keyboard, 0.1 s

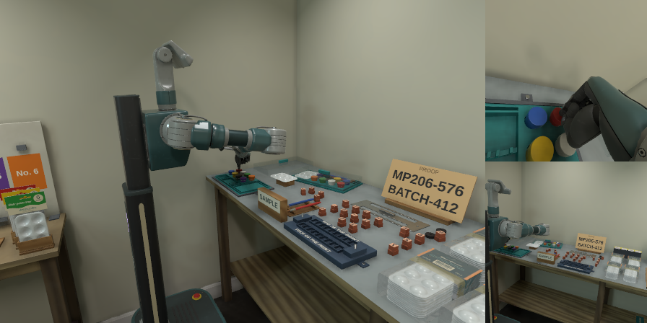R -35 442 1568, -5 95 30, 8 -29 95, 0, tips 21 44 80, 17 49 125, 6 44 74, -10 40 66, -22 39 60. Base. Camera 488, -1 25 97, 100 4 0

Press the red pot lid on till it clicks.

> f1
